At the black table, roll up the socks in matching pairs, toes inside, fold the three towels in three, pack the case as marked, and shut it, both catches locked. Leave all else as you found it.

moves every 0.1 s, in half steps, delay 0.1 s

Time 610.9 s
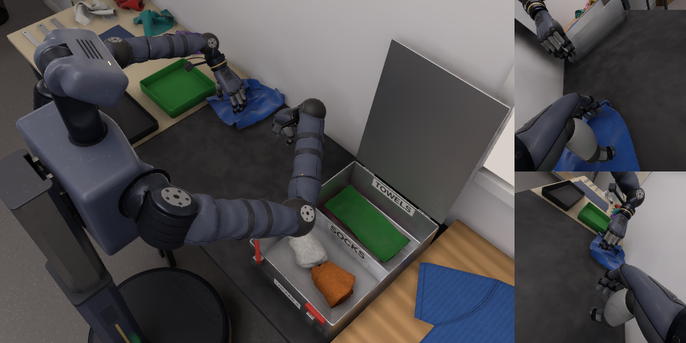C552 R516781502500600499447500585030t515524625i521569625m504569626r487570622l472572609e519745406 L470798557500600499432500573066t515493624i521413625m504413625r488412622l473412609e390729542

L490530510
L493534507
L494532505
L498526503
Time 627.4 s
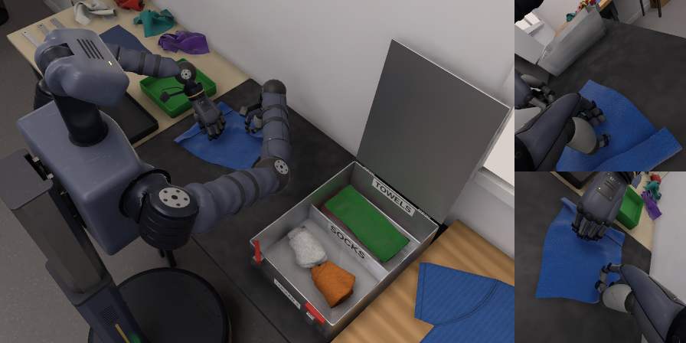C552 R498796519518595475444531577000t533578594i529610621m505541564r490538559l478537555e503740435 L453805528499600501432499574020t515471624i521436626m504435625r488435622l472433609e366729543

R500526500 L508516496
R501524498 L505516496
R500522500 L501516498
R497522500 L497516500
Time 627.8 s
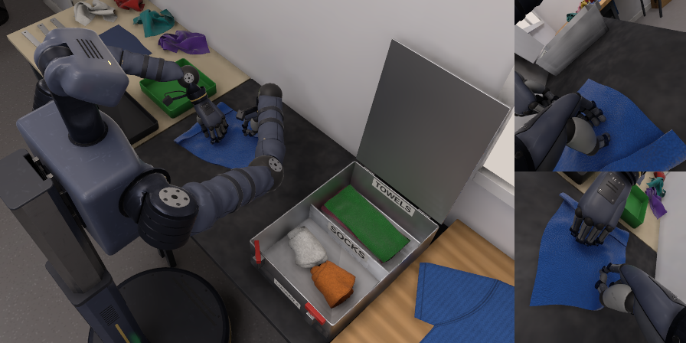C552 R496802520518595475444531577000t533578594i529610621m505541564r490538559l478537555e500742437 L455808527499600500432500574020t515471624i521436626m504435625r488435622l472433609e368731542

R497516500 L499510502
hold
L499506502500500500500m501500500
hold
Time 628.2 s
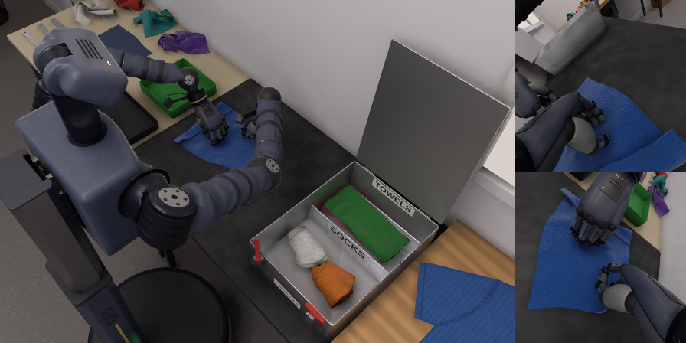C552 R496805520518595475444531577000t533578594i529610621m505541564r490538559l478537555e499743437 L455809527500600500432500574020t515471624i521436625m504436625r488435622l472433609e368732542

Lt500499501
R503500502 L497506500
R514500505504502498500
R524498507505502496500
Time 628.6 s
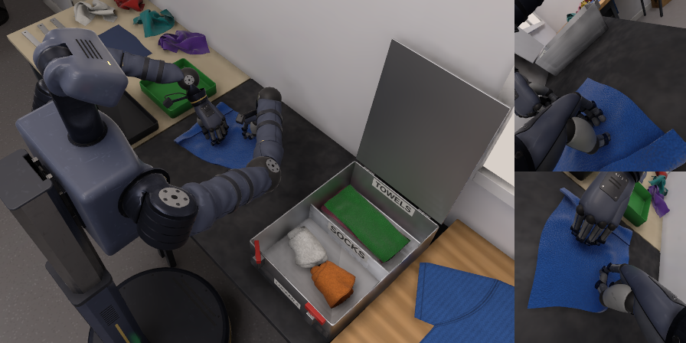C552 R496805520518595475444531577000t533578594i529610621m505541564r490538559l478537555e499743437 L455809527501600500432500574019t515470625i521436625m504436625r488435622l472433609e368732542

R530500509505502496500
R529500511505504496500
R528500509505504496500
R529500511506502495500 Lt499500499m499500500
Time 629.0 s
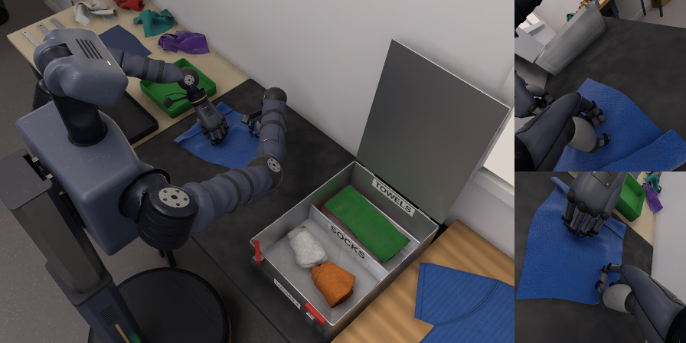C552 R502805522520595478447529580000t533578594i529610621m505541564r490538559l478537555e500742437 L455809527500600500432500574019t515470625i521436625m504436625r488435622l472433609e368732542

R529500511506502495500
R529500511506502495500e508484503 Lt499501499
R528500509505504496500e509482501 Lm500499501
R527500507505504496500e508488499
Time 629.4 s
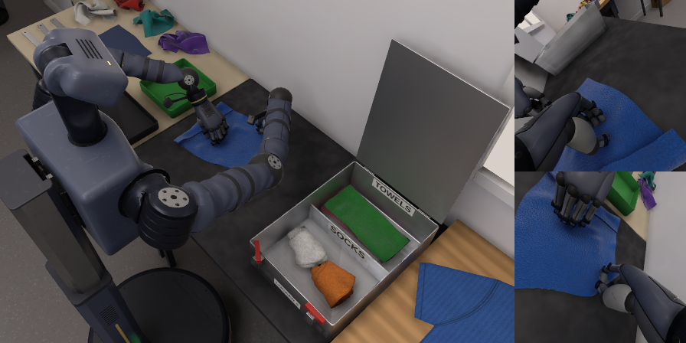C552 R509805524524596482450528582000t533578594i529610621m505541564r490538559l478537555e500740438 L455809527500600500432500574020t515471624i521436625m504436625r488435622l472433609e368732542

R525500505507504497500e508494496
R527500507508504496500e508496499
R527500507505506496500e503498500 Lt500500501
R524500507505506496500
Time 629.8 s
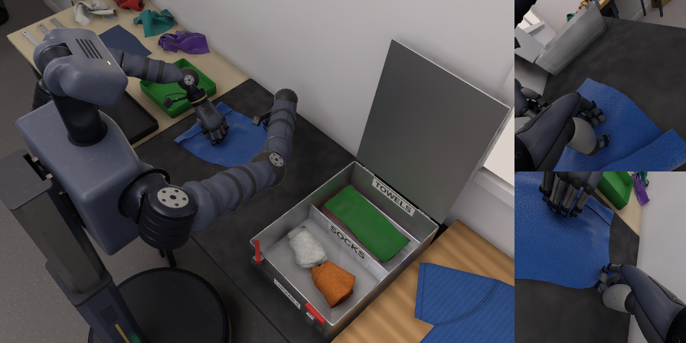C552 R514805526525596486453525585000t533578594i529610621m505541564r490538559l478537555e502738437 L455810527501600500432500574020t515471624i521436625m504436625r488435622l472433609e368732542

R523500509505504496500
R523502506505504496500
R523504506506504495500
R524504504506506495500 Li501499500
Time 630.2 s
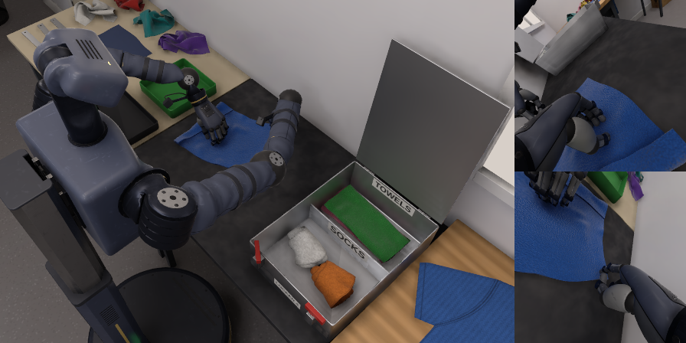C552 R519805527527595488457523587000t533578594i529610621m505541564r490538559l478537555e502738438 L455809527501600500432500574019t515470625i521436625m504436625r488435622l472433609e368732542

R524504504505506496500
R523500506505504496500
R520484506507502497500 Li500499500
R519464504508500503500
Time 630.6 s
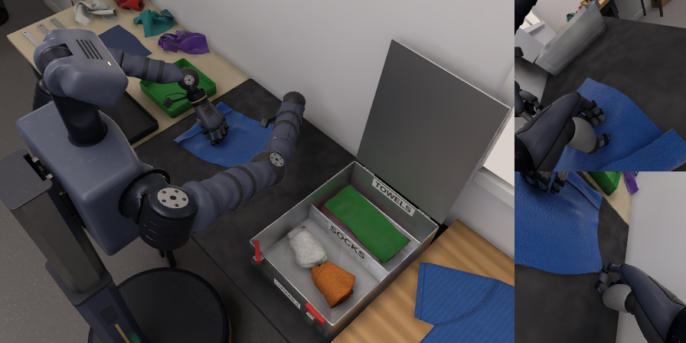C552 R524805528530595491460521589000t533578594i529610621m505541564r490538559l478537555e502738438 L455809527500600500432500574019t515470625i522436625m504436625r488435622l472433609e368732542

R512452489508496510500 Lm500498500
R501446474507490515500 Lt499501500
R497444466505488518500
R496446468503488517500 Li499500500
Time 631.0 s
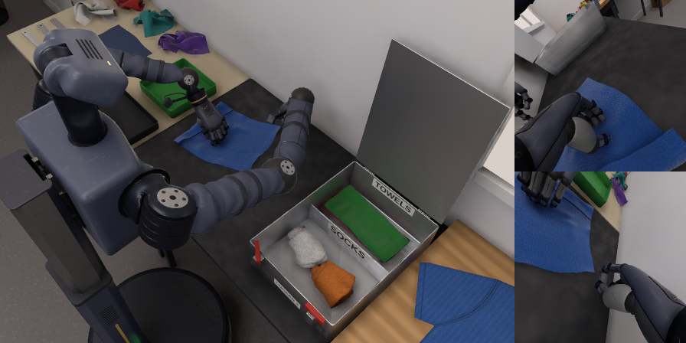C552 R525794525523597498455513589000t533578594i529610621m505541564r490538559l478537555e509737432 L455809527500600500432500574020t515470624i521435625m504435625r488435622l472433609e368732542

R497466481502492511500
Lm501499501
Lt500501500
hold
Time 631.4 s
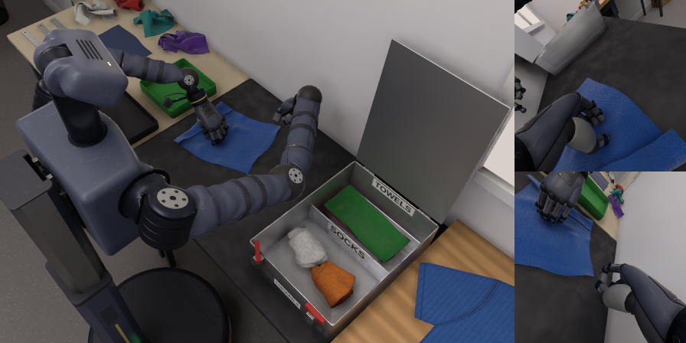C552 R525789522517599500451508587000t533578594i529610621m505541564r490538559l478537555e513737426 L455809527500600500432500574020t515470624i521436625m504435625r488435622l472433609e368732542

Lm500500501
Li500500501
Rt500498503
Rt499485516i498499502m500498512r500499503 Lm499500500
Rt494456530i495497502m500510540r500497525l502496513 Li501499500
Rt489430527i493495502m499541556r498526558l500506539
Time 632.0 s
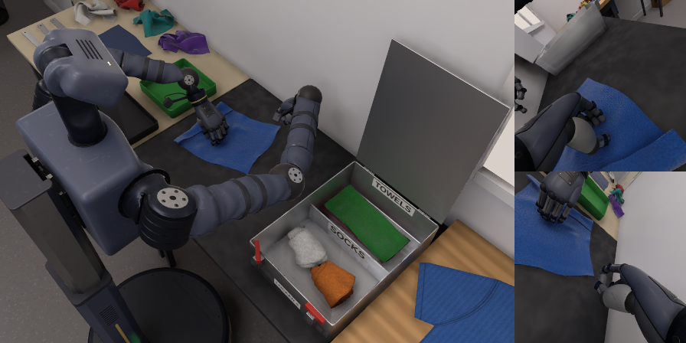C552 R525789522517599500451509587000t533574600i528611622m505539567r490537559l478537555e513737426 L455809527501600500432500574020t515471624i521436626m504436626r488435622l472433609e368732542

Rt487434514m499564544r497562557l496540551
Rt488452499m499553519r498564532l494571530
Rt492476495i499500501m499527502l495556506
Rm500510499r500517498l497524495
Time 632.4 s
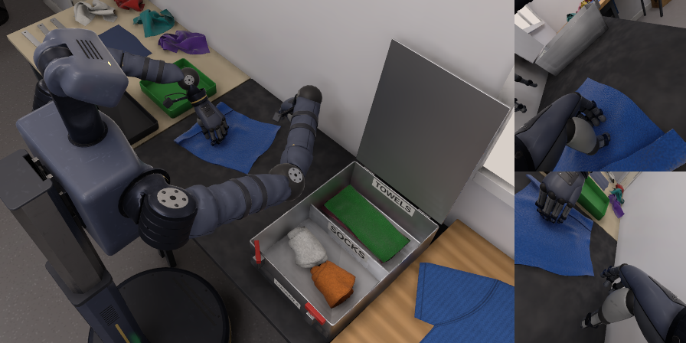C552 R525789522517599500451509587088t519498626i521606624m504597626r487589624l476576610e513737426 L455809527501600500432500574020t515471624i521436625m504436625r488435622l472433609e368732542

Rr500509498l499508496 Li500499500
Lm500499500
hold
hold
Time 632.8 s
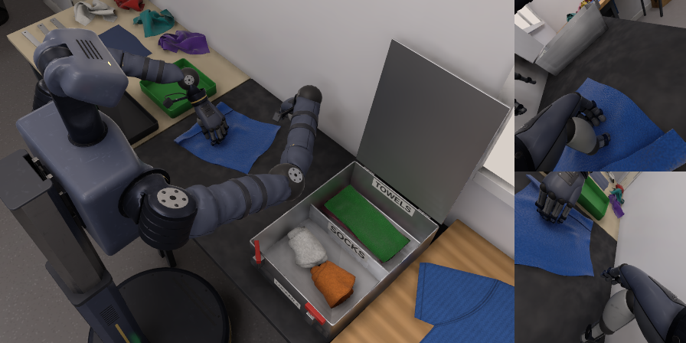C552 R525789522517599500451509587096t515488623i521606624m504606625r488606622l472603603e513737426 L455809527501600500432500574020t515471624i521436625m504436625r488435622l472433609e368732542

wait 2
Lm501499501
Rt500513502i500488502m500492500r500492500l500494503 L497500500t499507500i499493500m501493501r500495500l500495500
R496500499500498503500t500518502i500484502m500488500r500487500l501491505 L498490499500498500500t499508500i499492500m500492501
R493500500501496506500i500486501m500488500r500488500 L500478497t500507500i499493500
R491500499501496506500t500511500i500490500m500488500r500488500l500494503 L502470497500498500500t500502500i500499500
